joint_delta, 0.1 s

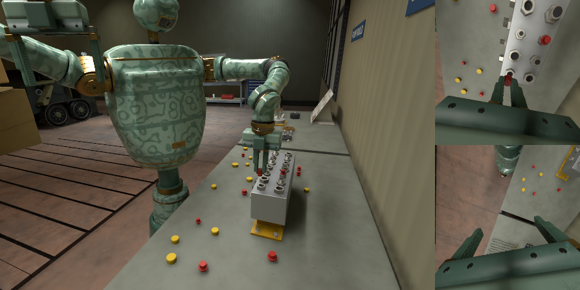R joints 142 59 -114 102 -110 131 -161, 383 -332 1383, 0 0 -100, 42 91 0, 110. L joints 92 25 -106 89 118 -88 30, 473 111 1083, -2 -2 -100, 86 51 -2, 14. Torso joints 492. Base. Camera 901 -367 1395, -76 56 -34, 60 80 -4

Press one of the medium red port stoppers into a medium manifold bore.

L493498501489490505492486 B500500500
